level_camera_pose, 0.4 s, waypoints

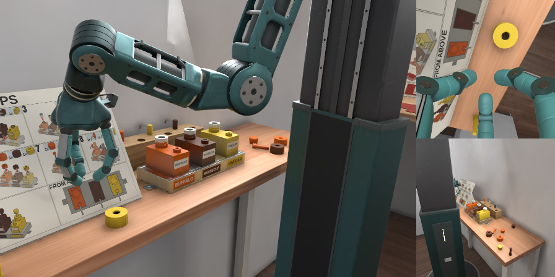R -213 281 648, 0 100 1, 63 1 -78, 26, tips 0 -21 153, 18 10 152, -19 11 152. Base. Camera 397, 1 30 95, 100 -4 0
R447570412500600501563501422026t500500500i500500500m500500500 B500500500

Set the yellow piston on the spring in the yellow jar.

R434573390500600500576500435027
